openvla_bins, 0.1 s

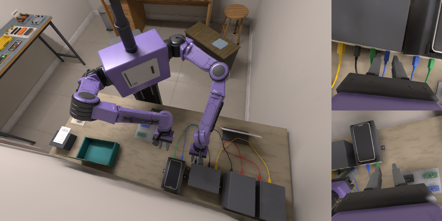R -9 204 843, -2 77 64, -96 -19 21, 32. L 182 300 907, -1 77 64, -96 -19 21, 32. Base. Camera 1851, -10 -44 -89

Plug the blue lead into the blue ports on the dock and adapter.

128 128 128 128 128 128 86 128 120 119 128 128 128 86 128 128 128
